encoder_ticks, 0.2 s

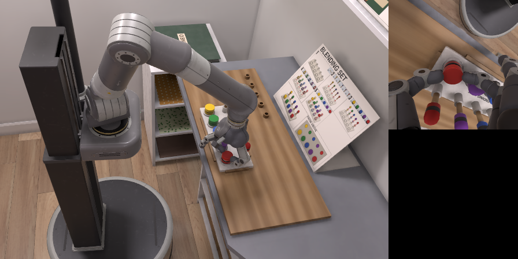R joints 70 26 61 123 -44 57 -133, 465 -119 57, -2 3 -100, -59 80 3, 32, tips 0 -29 158, 30 95 176, 0 26 159, -30 94 176. Torso joints 695. Base. Camera 179 -943 1098, 13 67 -73, 99 -12 7
2844,2339,2742,3449,1553,2697,533,32,0,-29,158,30,95,176,0,26,159,-30,94,176,695,0,0,2048

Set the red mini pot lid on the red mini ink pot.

2838,2344,2736,3451,1548,2690,541,17,0,-18,153,30,95,176,0,8,151,-30,94,177,695,0,0,2048
